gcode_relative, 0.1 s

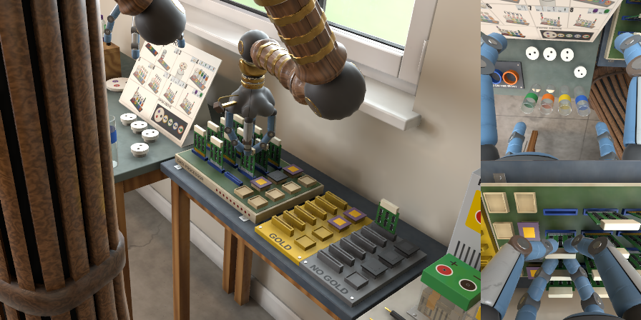R 556 -59 94, 0 0 -100, 89 45 0, 19, tips 0 -20 179, 20 0 180, 0 19 180, -20 0 179. L 597 347 297, 3 2 -100, 49 -87 0, 195, tips 0 110 179, 110 0 179, 0 -110 179, -110 0 179. Base. Camera -545 -709 791, 74 45 -50, 55 -84 5

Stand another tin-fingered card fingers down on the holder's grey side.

T1 G91 G1 X0.0 Y0.0 Z0.0 A0.0 B0.0 C0.0 S17.1
T1 M100 (thumb) 0.0 -1.0 -0.7
T1 M100 (middle) 0.0 2.6 -0.7
T1 M100 (ring) 1.3 0.0 0.2
